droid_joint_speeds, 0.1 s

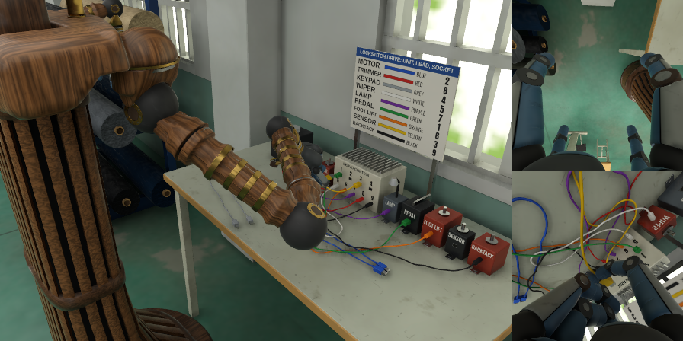R joints 70 59 -99 131 26 -92 70, 647 -288 929, 57 -14 -81, 78 -21 59, 0, tips 0 33 125, 9 0 164, -1 -29 69, -9 0 164. L joints 107 95 -77 115 101 -100 142, 400 650 1162, 0 0 -100, 67 -74 0, 195, tips 0 110 179, 110 0 179, 0 -110 179, -110 0 179. Torso joints 341. Base. Camera -351 -1149 1640, 57 69 -45, 77 -64 -2

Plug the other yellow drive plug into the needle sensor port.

[0.11, -0.13, 0.10, -0.19, -0.20, -0.43, 0.50, 1.00, 0.000, 0.000, 0.000, 0.000, 0.000, 0.000, 0.000, 0.000, 0.000, 0.000, 0.000, 0.000, 0.00, -0.01, -0.01, 0.00, -0.01, 0.01, 0.00, 0.00, 0.000, 0.000, 0.000, 0.000, 0.000, 0.000, 0.000, 0.000, 0.000, 0.000, 0.000, 0.000, 0.007, 0.000, 0.000, 0.00]
